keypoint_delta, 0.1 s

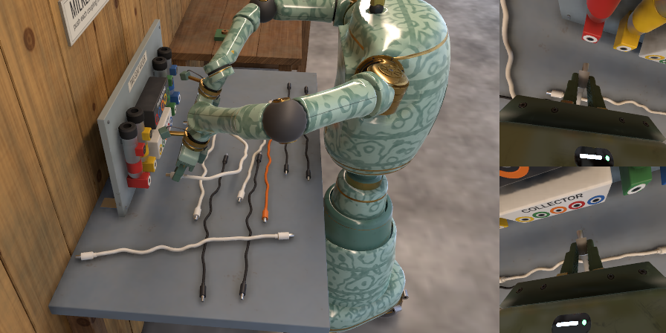R -168 876 1286, -42 91 4, 9 -1 100, 17. L -189 878 1031, -42 91 3, 6 -1 100, 17. Base. Camera 983, 1 64 77, 100 -1 0

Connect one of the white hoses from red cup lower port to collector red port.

R487519499501500514498501480 L488519501500500486501500520 B500500500
